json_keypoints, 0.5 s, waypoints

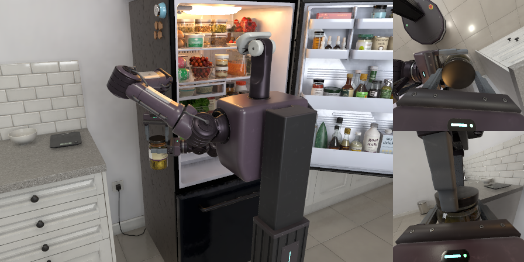R 462 264 1035, 42 91 0, 91 -42 0, 83. L 454 249 1078, 0 0 -100, 57 82 0, 77. Camera -762 672 1572, 84 -43 -34, -46 -89 0
{"right": {"points": [410.7, 155.0, 1035.4, 414.9, 285.5, 1035.2, 508.1, 241.9, 1035.1]}, "left": {"points": [454.2, 248.7, 1198.3, 481.9, 289.2, 1078.5, 426.7, 209.0, 1078.2]}}

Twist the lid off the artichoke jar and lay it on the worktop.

{"right": {"points": [410.3, 154.7, 1037.2, 418.7, 283.2, 1037.4, 503.2, 243.7, 1037.3]}, "left": {"points": [454.3, 248.6, 1209.8, 471.7, 288.9, 1089.7, 436.2, 208.5, 1089.8]}}
